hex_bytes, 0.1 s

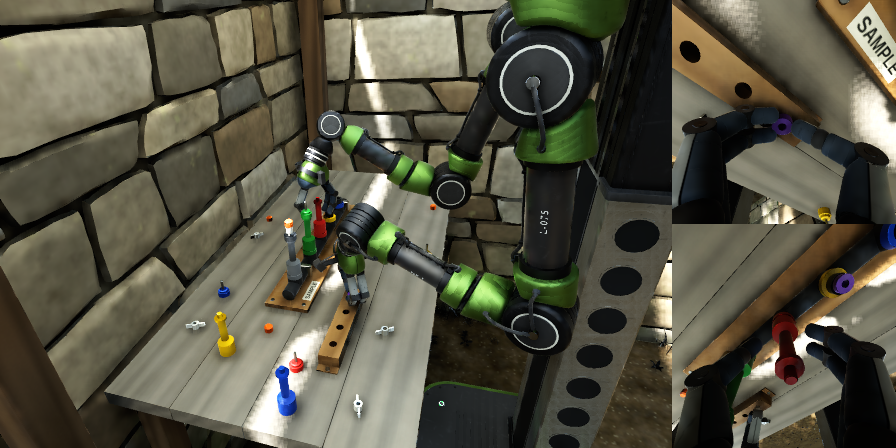R -76 553 1041, 4 100 3, 78 -5 62, 48, tips 0 -33 145, 12 31 146, -12 32 146. L 7 643 784, 0 100 0, -32 1 95, 12, tips 0 16 129, 12 -13 130, -12 -14 131. Base. Camera 1476, -2 50 87, 100 5 0

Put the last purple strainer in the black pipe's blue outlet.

7F684C7208027FF82B9EC8008008008008008008008008007ED8247A680180A80EFFF800800800800800800800800800800800800
